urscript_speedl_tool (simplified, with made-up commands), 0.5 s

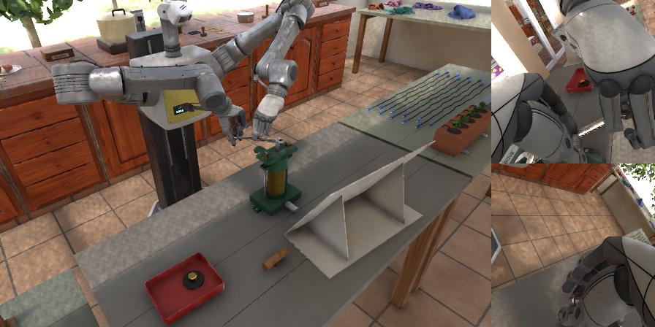R -51 562 959, 16 98 -7, 37 0 93, 18, tips 16 33 135, 25 68 136, 7 68 135, -11 44 71. L 21 547 933, -23 97 -8, 29 15 95, 0, tips 18 -40 123, 19 -62 124, 7 -49 68, -11 -46 60. Base. Camera 765, -2 57 82, 100 3 0

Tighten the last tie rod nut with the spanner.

right: speedl(in_tool([-0.001, 0.001, 0.002, 0.00, 0.00, -0.02]), a=5)
right: rq_move(210)
right: set_thumb([0.000, 0.000, 0.000])
right: set_index([0.000, 0.000, 0.000])
right: set_middle([0.000, 0.000, 0.000])
right: set_ring([0.000, 0.000, 0.000])
left: speedl(in_tool([-0.003, 0.000, 0.001, 0.02, -0.01, -0.03]), a=5)
left: rq_move(255)
left: set_thumb([-0.002, 0.000, 0.000])
left: set_index([0.000, 0.000, 0.000])
left: set_middle([0.000, 0.000, 0.000])
left: set_ring([0.000, 0.000, 0.000])
set_base([0.000, 0.000, 0.000])
